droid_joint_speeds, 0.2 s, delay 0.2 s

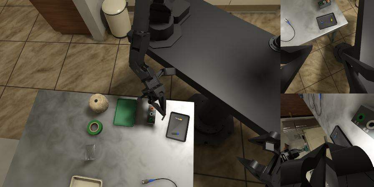R joints 25 10 129 -80 -40 -50, 390 -171 95, 26 83 -50, -2 -51 -86, 5. L joints 49 7 101 19 47 124, 335 86 163, 11 -48 -87, -99 4 -15, 66. Camera 513 -80 676, -19 -33 -92, -68 72 -12

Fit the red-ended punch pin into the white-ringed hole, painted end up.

[0.04, -0.13, 0.25, 0.69, 0.11, 0.48, 0.99, 0.00, 0.00, 0.00, 0.00, 0.00, 0.00, 0.00]
